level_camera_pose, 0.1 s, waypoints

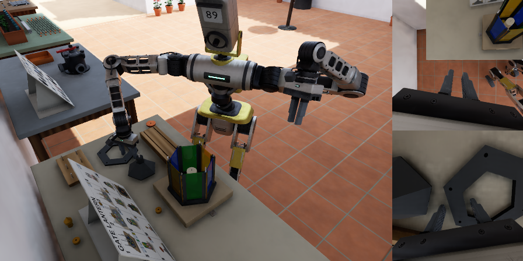R -338 859 917, 0 100 0, -92 0 38, 58. L 309 485 670, -15 92 -36, -41 27 87, 20. Base. Camera 873, -1 62 79, 100 1 0
R415715479500600500408500538058 L577621417485592464459527587020 B500500500

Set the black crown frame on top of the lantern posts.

R415714479500600500407500537020
